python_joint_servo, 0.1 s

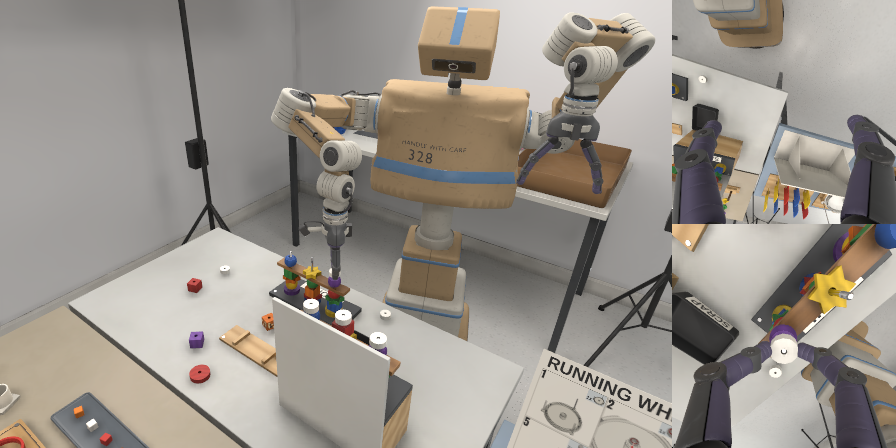R joints 108 22 -116 91 -70 15 -43, 428 -219 950, 0 0 -100, -94 -34 0, 21, tips 0 -19 145, 0 19 146. L joints 154 16 -130 86 -84 59 50, 377 250 1237, 3 0 -100, -1 100 0, 126, tips 0 75 146, 0 -74 147. Torso joints 530. Base. Camera 1353 46 1630, -84 -24 -49, -28 96 1
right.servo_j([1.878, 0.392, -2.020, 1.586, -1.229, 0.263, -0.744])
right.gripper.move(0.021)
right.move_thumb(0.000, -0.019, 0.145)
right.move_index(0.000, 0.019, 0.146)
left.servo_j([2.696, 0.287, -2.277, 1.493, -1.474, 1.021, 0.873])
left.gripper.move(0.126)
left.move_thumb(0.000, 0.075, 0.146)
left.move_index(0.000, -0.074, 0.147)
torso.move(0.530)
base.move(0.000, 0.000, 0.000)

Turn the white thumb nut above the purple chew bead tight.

right.servo_j([1.870, 0.395, -2.000, 1.581, -1.248, 0.257, -0.263])
right.gripper.move(0.006)
right.move_thumb(0.000, 0.006, 0.132)
right.move_index(0.000, -0.018, 0.125)
left.servo_j([2.696, 0.288, -2.275, 1.495, -1.473, 1.020, 0.876])
